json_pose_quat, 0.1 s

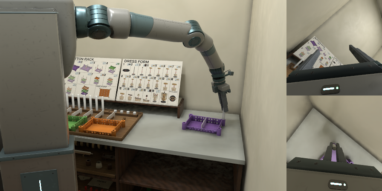R 286 -967 108, 0 -28 -96, -100 0 0, 15. L 524 67 347, 74 -56 37, -57 -25 78, 128. Base. Camera -1023 -166 624, 93 -22 -28, -23 -97 0
{"right": {"position": [0.286, -0.967, 0.108], "rotation": [0.100, 0.700, -0.700, 0.100], "gripper": 0.015}, "left": {"position": [0.524, 0.067, 0.347], "rotation": [0.603, 0.554, 0.099, 0.565], "gripper": 0.128}, "base": [0.000, 0.000, 0.000]}

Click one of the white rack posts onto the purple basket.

{"right": {"position": [0.285, -0.965, 0.103], "rotation": [0.100, 0.700, -0.700, 0.099], "gripper": 0.030}}
